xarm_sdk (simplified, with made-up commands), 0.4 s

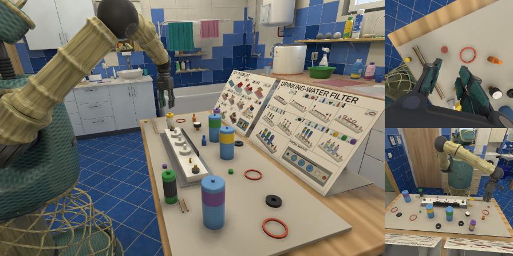R 644 215 122, 0 0 -100, 79 -61 0, 42. Base. Camera 495 -935 431, 22 90 -37, 96 -26 -5
arm.set_servo_cartesian([644.0, 215.5, 122.3, 179.9, 0.2, 52.5])
arm.set_gripper_position(316)
base.move(0.0, 0.0, 0.0)

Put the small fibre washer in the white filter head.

arm.set_servo_cartesian([645.5, 254.0, 60.4, 179.9, -0.3, 54.8])
